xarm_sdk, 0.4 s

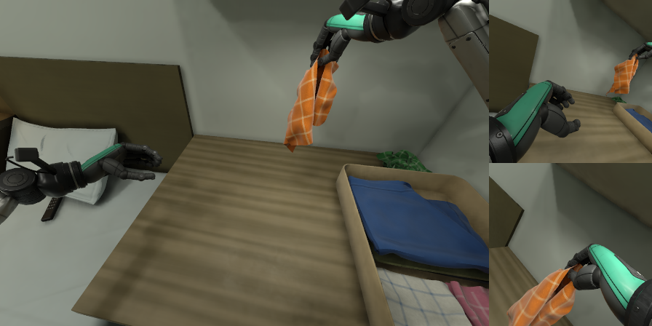R 642 -174 1166, 43 17 -89, 86 23 46, 0, tips 15 54 118, 21 59 126, 3 57 125, -13 51 122, -27 53 110. L 506 226 971, 5 -90 -43, -97 6 -24, 34, tips 15 -22 124, 21 -72 126, 4 -72 125, -13 -72 122, -28 -74 109. Base. Head 0 32. Camera 155 0 1283, 76 0 -65, 0 -100 0
right.set_servo_cartesian([642.0, -174.0, 1165.7, 152.9, -2.6, 106.3])
right.set_gripper_position(0)
right.move_thumb(14.6, 53.7, 118.4)
right.move_index(20.6, 59.0, 126.2)
right.move_middle(3.1, 56.6, 124.9)
right.move_ring(-12.7, 50.8, 121.6)
right.move_little(-27.5, 52.8, 109.6)
left.set_servo_cartesian([505.7, 226.0, 970.5, -150.7, -60.7, -119.5])
left.set_gripper_position(305)
left.move_thumb(14.6, -22.1, 124.4)
left.move_index(21.0, -71.6, 125.5)
left.move_middle(3.5, -71.5, 125.1)
left.move_ring(-13.0, -71.9, 121.6)
left.move_little(-27.5, -73.8, 109.4)
base.move(0.0, 0.0, 0.0)
head.move(0.0, 32.0)

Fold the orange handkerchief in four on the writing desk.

right.set_servo_cartesian([602.9, -117.3, 1180.8, 152.0, -3.5, 114.1])
right.move_thumb(19.4, 72.2, 107.1)
right.move_index(19.9, 36.4, 116.2)
right.move_middle(4.9, 46.4, 120.1)
right.move_ring(-12.7, 51.2, 121.6)
right.move_little(-27.5, 52.7, 109.6)
left.set_servo_cartesian([511.2, 215.8, 984.8, -155.3, -67.7, -110.5])
left.set_gripper_position(306)
left.move_thumb(14.8, -22.2, 124.4)
left.move_index(20.9, -71.1, 125.5)
left.move_middle(3.6, -71.6, 125.0)
left.move_ring(-12.9, -71.5, 121.6)
left.move_little(-27.6, -74.0, 109.4)
base.move(-0.1, 0.0, 0.0)
